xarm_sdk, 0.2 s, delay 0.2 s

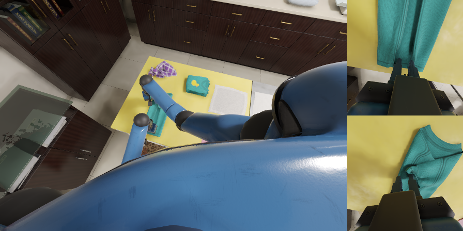R 562 -23 857, -1 -2 -100, -2 -100 2, 20. L 364 41 849, 6 -6 -100, -54 -84 2, 21. Base. Camera 87 -18 1647, 38 -13 -91, -31 -95 0
right.set_servo_cartesian([561.6, -23.4, 856.5, 178.9, 0.7, -1.4])
right.set_gripper_position(184)
left.set_servo_cartesian([364.3, 41.2, 848.6, 178.9, -5.0, -32.6])
left.set_gripper_position(186)
base.move(0.0, 0.0, 0.0)

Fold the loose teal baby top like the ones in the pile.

right.set_servo_cartesian([560.5, -18.4, 868.4, 179.5, 0.5, -1.4])
left.set_servo_cartesian([368.3, 45.3, 861.5, 179.6, -4.7, -32.7])
base.move(0.0, 0.1, 0.0)
